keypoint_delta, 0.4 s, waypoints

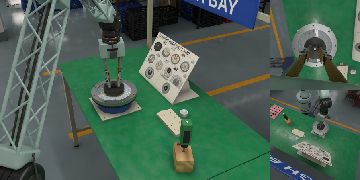R -120 766 1265, 0 100 0, 98 0 22, 34. Camera 913, 0 54 84, 100 1 0

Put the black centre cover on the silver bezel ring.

R500510500509501502491501498
